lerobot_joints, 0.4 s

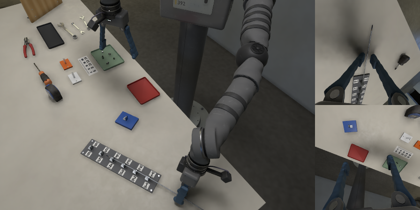R joints 111 45 -96 114 -110 113 -149, 456 -184 236, 0 0 -100, 0 -100 0, 124. L joints 79 11 -84 27 -119 73 -100, 811 202 21, 34 -9 -93, 93 -9 35, 18. Camera 1027 207 777, -56 -23 -79, -37 93 0
{"right_j1.pos": 111.0, "right_j2.pos": 45.5, "right_j3.pos": -96.2, "right_j4.pos": 113.6, "right_j5.pos": -109.9, "right_j6.pos": 112.6, "right_j7.pos": -149.0, "right_grip.pos": 100, "left_j1.pos": 79.4, "left_j2.pos": 11.2, "left_j3.pos": -83.7, "left_j4.pos": 26.7, "left_j5.pos": -119.1, "left_j6.pos": 72.7, "left_j7.pos": -100.4, "left_grip.pos": 15}

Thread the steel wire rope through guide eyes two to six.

{"right_j1.pos": 111.0, "right_j2.pos": 45.2, "right_j3.pos": -96.3, "right_j4.pos": 113.4, "right_j5.pos": -109.9, "right_j6.pos": 112.6, "right_j7.pos": -149.0, "right_grip.pos": 100, "left_j1.pos": 79.6, "left_j2.pos": 5.3, "left_j3.pos": -79.8, "left_j4.pos": 7.7, "left_j5.pos": -113.9, "left_j6.pos": 72.1, "left_j7.pos": -115.4, "left_grip.pos": 15}
